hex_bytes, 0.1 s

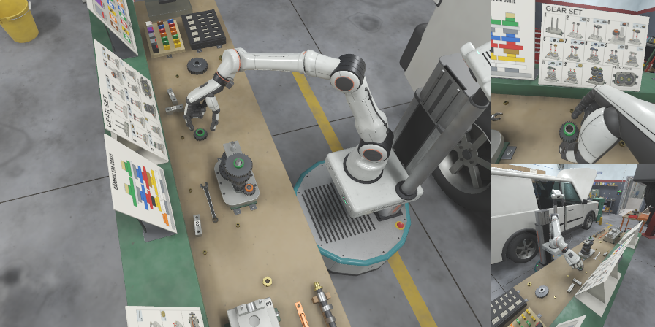R -164 1187 901, 0 88 -47, -100 1 1, 38, tips 21 25 176, 21 108 178, 9 62 105, -14 57 94, -30 56 84. Base. Camera 2060, 1 85 52, 100 -1 0

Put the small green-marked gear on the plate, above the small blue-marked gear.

7D381E872800800800B6A800800800800800800800800800800800800800800800800800800
